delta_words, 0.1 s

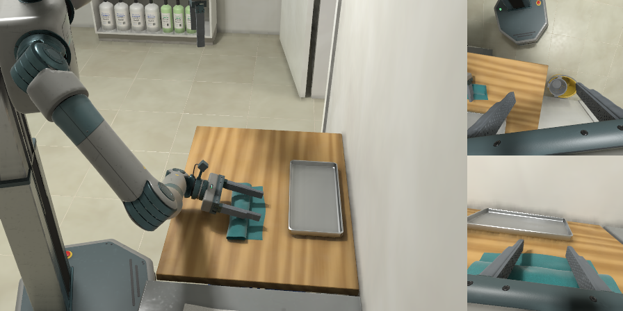R 71 1095 1200, 96 26 -11, -12 1 -99, 90. L -122 748 1668, 0 100 0, -21 0 98, 128. Camera 1128, 0 60 80, 100 0 0

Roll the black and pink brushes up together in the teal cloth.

R left 31 up 7 away 5 tipaway 0 L left 1 tipaway 0
